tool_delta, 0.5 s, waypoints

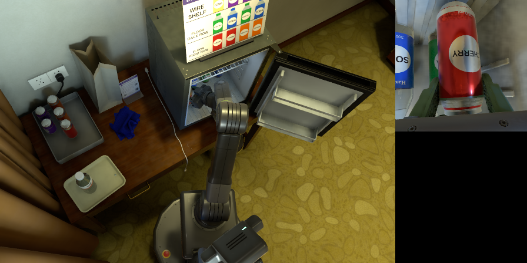R 71 1422 792, -69 53 49, -58 0 -81, 52. Base. Camera 2343, 8 92 38, 100 -9 0

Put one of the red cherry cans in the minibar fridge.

R499499506500500500494 B500501500
